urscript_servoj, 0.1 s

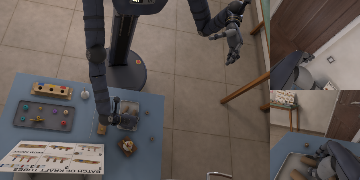R joints 49 2 -30 17 84 -69 -72, 567 -43 23, -35 34 -87, 46 87 15, 18, tips 15 23 124, 15 70 125, 6 43 75, -10 40 66, -22 39 60. L joints 14 32 28 142 63 -76 89, 456 249 535, 48 -87 -12, -87 -49 5, 96, tips 15 12 123, 21 -106 124, 4 -106 125, -13 -107 122, -28 -104 102. Torso joints 827. Camera 849 -274 1194, -35 21 -92, 14 98 17
servoj([0.8501, 0.0430, -0.5298, 0.3020, 1.4714, -1.2102, -1.2605]) # right
rq_move(206) # right
set_thumb([0.015, 0.023, 0.124]) # right
set_index([0.015, 0.070, 0.125]) # right
set_middle([0.006, 0.043, 0.075]) # right
set_ring([-0.010, 0.040, 0.066]) # right
set_little([-0.022, 0.039, 0.060]) # right
servoj([0.2426, 0.5577, 0.4945, 2.4764, 1.0986, -1.3208, 1.5535]) # left
rq_move(0) # left
set_thumb([0.015, 0.012, 0.123]) # left
set_index([0.021, -0.106, 0.124]) # left
set_middle([0.004, -0.106, 0.125]) # left
set_ring([-0.013, -0.107, 0.122]) # left
set_little([-0.028, -0.104, 0.102]) # left
set_torso([0.827])

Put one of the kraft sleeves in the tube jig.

servoj([0.8497, 0.0426, -0.5300, 0.3006, 1.4713, -1.2095, -1.2613]) # right
rq_move(217) # right
set_thumb([0.015, 0.028, 0.124]) # right
set_index([0.015, 0.067, 0.125]) # right
set_middle([0.006, 0.044, 0.074]) # right
set_ring([-0.010, 0.040, 0.065]) # right
set_little([-0.021, 0.039, 0.060]) # right
servoj([0.2426, 0.5577, 0.4947, 2.4755, 1.0992, -1.3205, 1.5529]) # left
